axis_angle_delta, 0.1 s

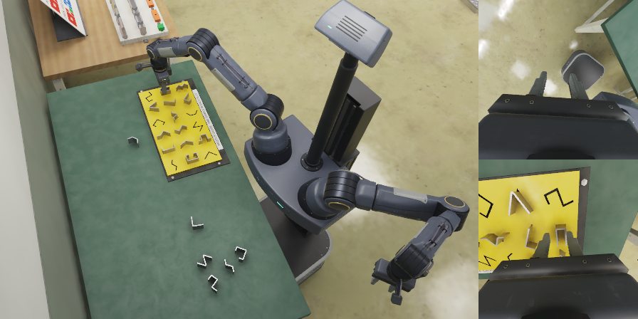R 234 -699 59, 0 0 -100, -25 -97 0, 33. L 151 499 198, 0 0 -100, 48 -88 0, 45. Base. Camera 789 483 1457, -36 -41 -84, -80 60 6

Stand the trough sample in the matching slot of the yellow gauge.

right position: 3.1 1.9 1.8; rotation: 0.01 0.01 1.00 1.0; gripper: 1.3
left position: 0.0 0.0 0.0; rotation: -0.98 0.17 0.00 0.1
base: 0.0 0.0 0.0
